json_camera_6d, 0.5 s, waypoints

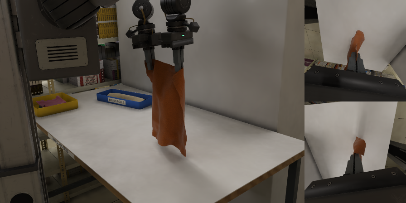R 90 -113 1003, 8 96 28, -68 26 -68, 2. L -3 -131 1126, 14 98 16, 79 -21 58, 2. Base. Camera 514, -4 -96 -29
{"right": {"position": [0.090, -0.113, 1.003], "rotation": [0.726, 0.140, -0.673, -0.683, 0.259, -0.683], "gripper": 0.002}, "left": {"position": [-0.003, -0.131, 1.126], "rotation": [-0.599, -0.043, 0.800, 0.788, -0.209, 0.579], "gripper": 0.002}, "base": [0.000, 0.000, 0.000]}

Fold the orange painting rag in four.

{"right": {"position": [0.082, -0.106, 1.001], "rotation": [0.604, 0.275, -0.748, -0.797, 0.207, -0.567], "gripper": 0.000}, "left": {"position": [-0.015, -0.140, 1.127], "rotation": [-0.595, -0.147, 0.790, 0.800, -0.201, 0.565], "gripper": 0.000}, "base": [0.000, 0.000, 0.000]}
